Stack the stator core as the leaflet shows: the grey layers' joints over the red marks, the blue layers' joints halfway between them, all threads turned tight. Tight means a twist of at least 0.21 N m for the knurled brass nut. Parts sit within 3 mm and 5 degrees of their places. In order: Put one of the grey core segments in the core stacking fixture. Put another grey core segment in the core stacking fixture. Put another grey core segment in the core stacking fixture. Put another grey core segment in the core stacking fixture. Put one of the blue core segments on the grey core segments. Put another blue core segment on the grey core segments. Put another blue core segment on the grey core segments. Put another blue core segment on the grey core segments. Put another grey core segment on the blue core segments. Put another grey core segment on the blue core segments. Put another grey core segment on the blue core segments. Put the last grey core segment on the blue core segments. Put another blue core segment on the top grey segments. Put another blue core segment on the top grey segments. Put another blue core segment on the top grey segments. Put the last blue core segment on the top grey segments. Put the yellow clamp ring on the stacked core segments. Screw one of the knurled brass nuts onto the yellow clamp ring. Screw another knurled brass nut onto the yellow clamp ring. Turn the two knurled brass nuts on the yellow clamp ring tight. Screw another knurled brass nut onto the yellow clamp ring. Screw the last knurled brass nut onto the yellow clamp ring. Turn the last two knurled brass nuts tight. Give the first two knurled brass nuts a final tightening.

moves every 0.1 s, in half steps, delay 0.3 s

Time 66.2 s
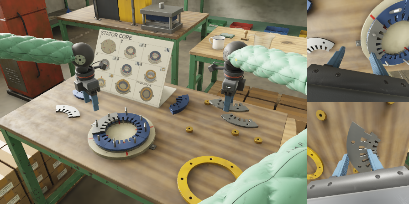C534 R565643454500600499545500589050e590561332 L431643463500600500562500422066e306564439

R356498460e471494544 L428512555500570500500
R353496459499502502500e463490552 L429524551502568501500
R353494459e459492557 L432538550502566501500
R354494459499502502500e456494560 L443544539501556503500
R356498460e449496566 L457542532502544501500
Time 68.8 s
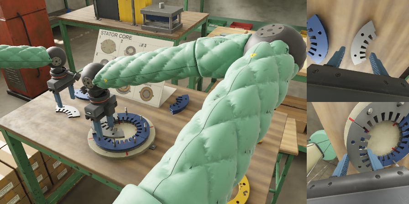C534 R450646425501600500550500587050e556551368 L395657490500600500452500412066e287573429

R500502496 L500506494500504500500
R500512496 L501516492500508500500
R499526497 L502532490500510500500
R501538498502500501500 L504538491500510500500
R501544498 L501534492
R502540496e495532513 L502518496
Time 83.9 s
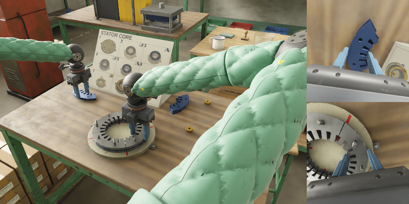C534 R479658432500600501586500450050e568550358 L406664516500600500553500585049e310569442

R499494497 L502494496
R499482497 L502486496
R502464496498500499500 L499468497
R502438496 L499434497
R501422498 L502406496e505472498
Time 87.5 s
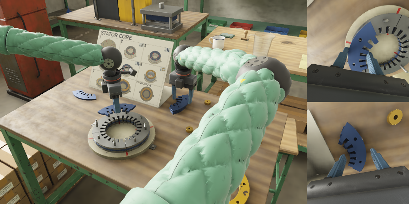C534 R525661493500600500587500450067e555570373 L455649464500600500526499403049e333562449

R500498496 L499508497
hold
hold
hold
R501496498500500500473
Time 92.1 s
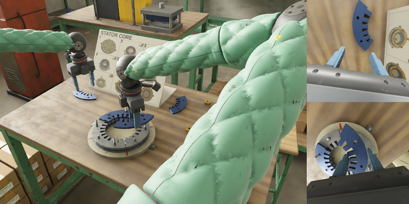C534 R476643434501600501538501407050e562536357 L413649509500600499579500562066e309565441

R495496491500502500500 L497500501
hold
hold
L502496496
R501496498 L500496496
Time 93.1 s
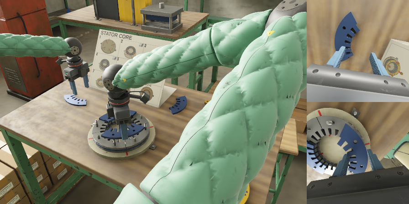C534 R466646423500600500526500404050e560535358 L405657515500600499553500585066e307568440

R502536496 L477504473
R501524498 L492516488
R501512498 L498528495
L502528496
L501524498
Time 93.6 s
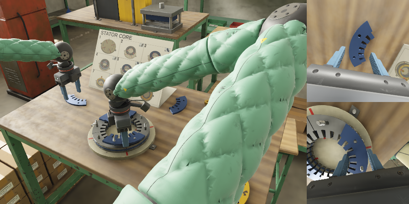C534 R466655423501600500525500403050e559539361 L396658507500600501556499583066e297568435

L501516498
L501510498
hold
hold
L500496496500502500473
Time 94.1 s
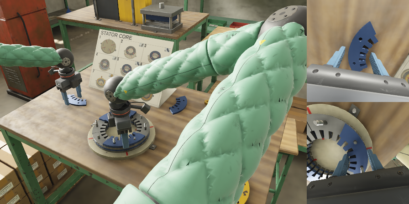C534 R466656423501600500526500403050e559540361 L396666507500600500556500583066e298571436

hold
hold
L501496498
hold
hold
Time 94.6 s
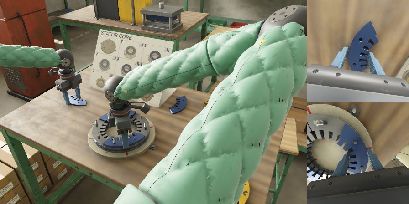C534 R466656423500600500526500403050e559540361 L396666507500600500557500582049e297571436

R502498496499500502517
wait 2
R499498497
R499496497 L501494498
R501484498 L501486498e516496509
R501468498 L501472498e516492509
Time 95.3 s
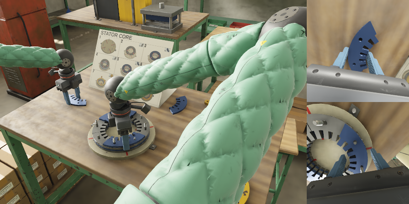C534 R466656423500600500526500403067e560541361 L396666507500600500557500582049e298571436

R502444496 L502438496e511482505
R502432496 L500412496e504478500
R508442506502496501500 L502394494e502470496
R517472518500492500500 L504406491
R535490540500488500500 L514434482500504500500
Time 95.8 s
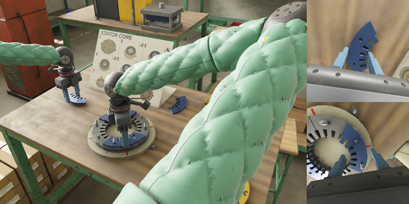C534 R466651423500600500526500403067e560538360 L396662507500600500557500582049e297569435

R552496563500482500500 L523466466499510502500
R572498584500474500500e511540509 L540486439499518502500
R581498596500470500500e507544514 L555490414500524500500
R588496601500468500500e503548519 L568492394500530500500
R590498606502466501500e498552525 L573494381500534500500e531490515
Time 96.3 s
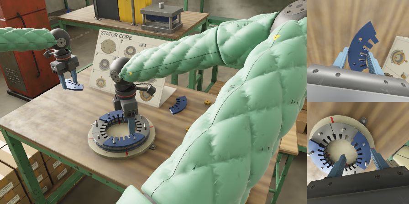C534 R471643429500600500532500405067e563537357 L398643504500600500558500581049e295563433

R591498609503464499500 L577494376500536500500e539490520
R591500609503464499500 L578496374498536499500e547490524
R591506611503464499500 L580496373498536499500
R589518608503466499500 L579498377498536499500
R587534605501468498500 L576502380500534500500e567494532
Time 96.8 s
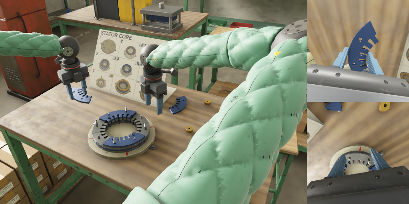C534 R493643455499600499557500418067e565547359 L413642480499600501576500564049e298560435

R580544596503470499500 L567506389500532500500e568494530
R563546573503476499500 L553506414500526500500e563498526
R544538551503484499500 L539506438498518499500e550504521
R525522530503490499500 L525502461498510499500
R510510513503494499500 L510498480
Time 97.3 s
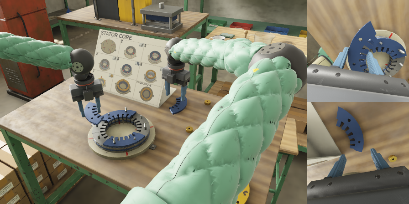C534 R518650486499600499581500441067e559562369 L434644447500600501594500535049e312557441

L504496491
hold
hold
hold
hold
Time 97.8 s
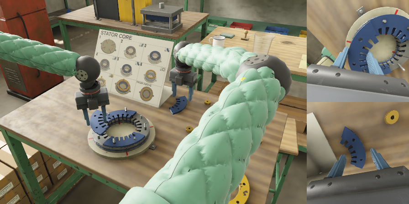C534 R524657493499600499586500449067e555569373 L440645438500600500596500527049e318557443

R501498498 L501496498
R497506497500496500500 L502502496501502498500
R495518496500490500500 L502510496
R493532495500486500500 L500522496
R493542495500486500500 L502532496
R496536494 L502536496
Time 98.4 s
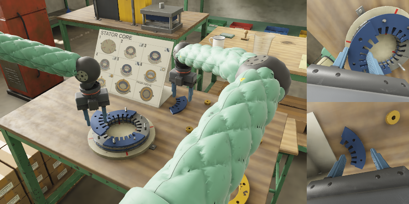C534 R524658493500600499587500450067e555569373 L440646438500600500597500526049e318557443

R500520496 L502534496e516516509
R502504496503500499500 L501522498e517510507
L501510498e513510505
Le507514505
hold
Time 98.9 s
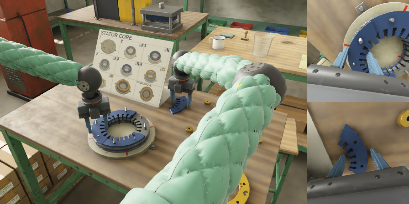C534 R523666493500600499590500457067e554574374 L440656438500600500597500526050e320561445

hold
R501498498500500500473
hold
hold
hold
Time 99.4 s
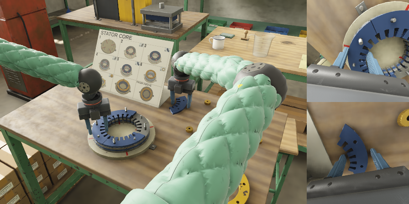C534 R523666493500600500590500457067e555574374 L440656438500600500597500526049e320562445

hold
hold
L501496498
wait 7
L501496498500500500517
hold
hold
hold
hold
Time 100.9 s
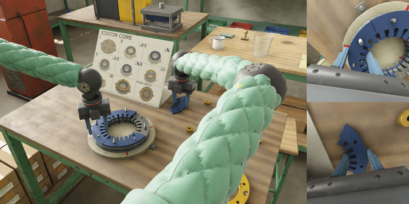C534 R523666493500600500590500457050e555574374 L440656438500600500597500526049e320562445

L500498496
R499494497 L500496496
R499486497 L502486496502502501500
R499472497 L502468496
R502438496 L502434496
R502410496 L499410497e495468491
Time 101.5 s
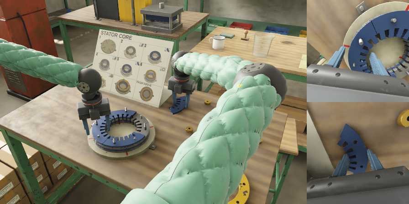C534 R523666493500600500590500457050e555574374 L440656438500600500597500526066e320562445

R500396496500498500500 L494420500e493470491
R495404491 L482444506500500500480
R481434477499490502500 L461476521
R465466460500482500500 L437492537
R439486432500470500500 L410498550e421524467
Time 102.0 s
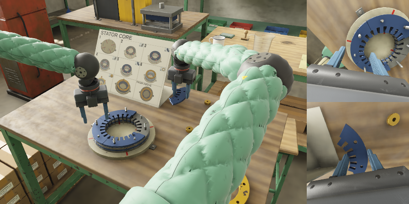C534 R523651493500600500590500457050e556566373 L439641438500600501597500525066e317555442

R420490411500462500500 L395496556e409526458
R408492397499456502500 L387494559e413528453
R402496390497452501500 L385498563e412532451
R401498390497450501500 L387502564e423530451
R408500399499454502500e504496495 L396504559
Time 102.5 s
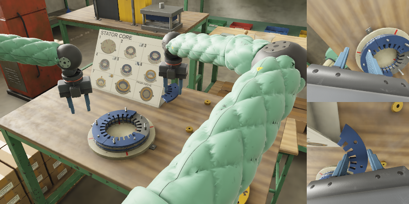C534 R511643481500600500597500476050e561558366 L422638448501600500597499525046e298558434

R420510411499460502500e500502500 L412510550
R438510429499468502500 L435510536
R463508454500480500500 L461510521
R481504477500490500500 L483504510
hold
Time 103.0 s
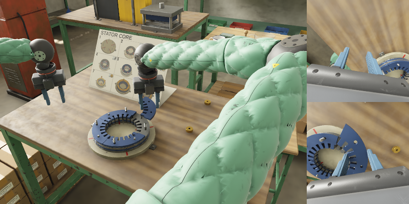C534 R489643457500600500599500514050e566553361 L396639463501600500597499525046e276566420

L501496498
hold
R500494496
hold
hold
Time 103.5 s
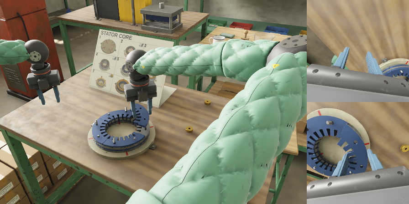C534 R482646449500600500596500526050e566554361 L388641468500600500597500525046e273568417

R501498498
R501504498
R500516496
R500530496
R500536496
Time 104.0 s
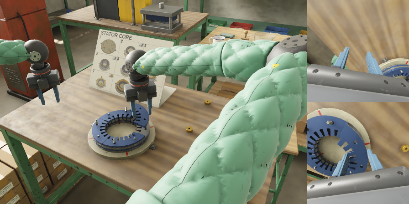C534 R481646449500600500597500526050e566554361 L388641468500600500597500525046e273568417

R502538496
R500534494
R500534494
R502498501500500500500
hold
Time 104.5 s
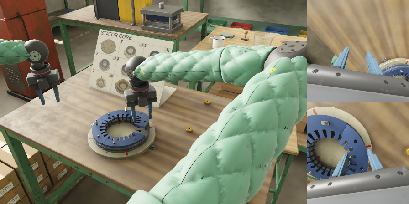C534 R481651449501600501596499526050e566557362 L388641467500600500597499525046e273568417

hold
hold
hold
hold
R500492500504500502500
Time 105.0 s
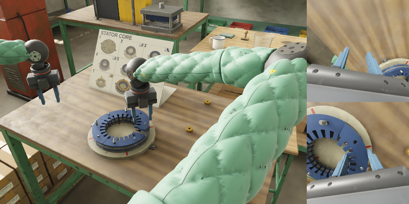C534 R482653449500600501596499526050e566558362 L388641468500600500597500525046e273568417

R500490500507500505500
R500490500510500506500
R501490498510500506500
hold
R501496498
R501500498
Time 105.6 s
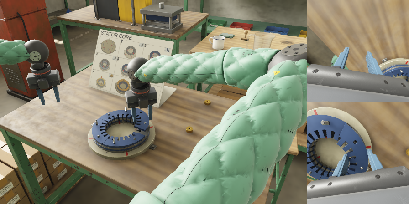C534 R481652449498600503596501526050e568558360 L388641468500600500597500525046e273568417

R501504498
R501506498
R501506498
R501506498
R501506498
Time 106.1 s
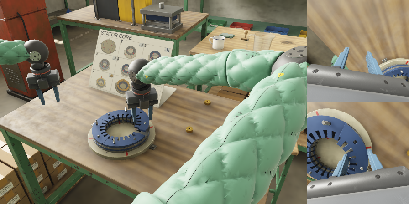C534 R481652449497600507596502526050e569559359 L388641468500600500597499525046e273568417

R501506498
R501508498
R501492498
R501484498500500500500
R501486498
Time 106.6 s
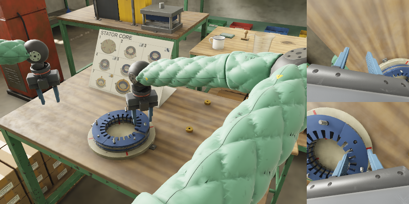C534 R481654449497600506596501526050e568560360 L388641468500600500597500525046e273568417

hold
hold
hold
R501492498504500500500
R501490498506500500500
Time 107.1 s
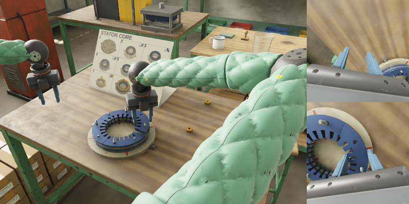C534 R482654449497600506596501526050e569560360 L388641468500600500597500525046e273568417

hold
R501492498502500501500
hold
hold
R502496496
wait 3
R500496496
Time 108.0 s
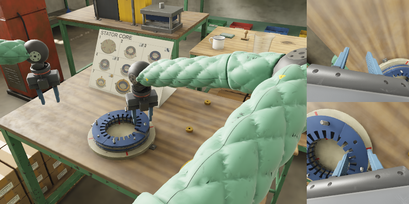C534 R482654449497600509597501526050e569560359 L388641468500600500597500525046e273568417

R500498496
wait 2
R501496498
R501498498
R502498496
R502500496
R502500496
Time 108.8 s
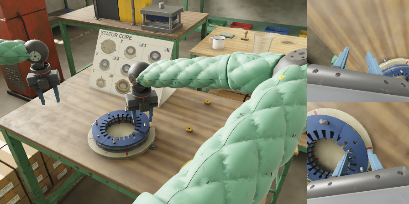C534 R481654449497600509597501526050e569560359 L388641468500600500597500525046e273568417

R501502498
R501502498
R502502496
R502500496
R502498496
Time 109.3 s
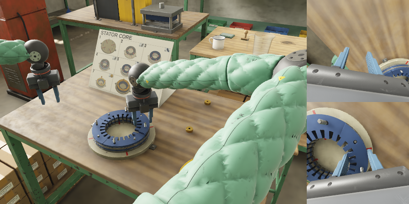C534 R482655449497600509597501526050e569561359 L388641468500600500597500525046e273568417

R502498496
R502500496
hold
R502502496
hold
R501496498
hold
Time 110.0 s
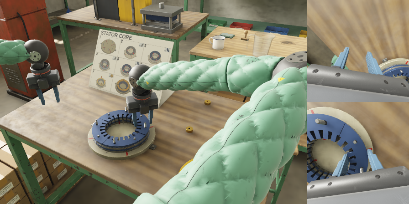C534 R482657449496600509597501526050e570562359 L388641468500600500597500525046e273568417

hold
R502496496
hold
hold
R502496496500500500517
R502498496
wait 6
